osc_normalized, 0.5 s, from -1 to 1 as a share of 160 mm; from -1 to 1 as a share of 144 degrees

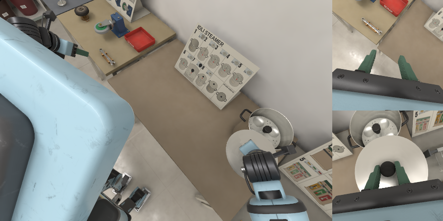R 490 -434 257, 53 -21 -82, -37 -93 0, 35. L 433 372 350, 56 9 -82, 17 -99 0, 55. Base. Camera 207 -203 852, 36 22 -91, 55 -83 2

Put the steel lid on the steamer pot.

[0.660, -0.130, -0.019, 0.000, 0.000, 0.000, 0.52, 0.000, 0.000, 0.000, 0.000, 0.000, 0.000, 0.00, 0.000, 0.000, 0.000]
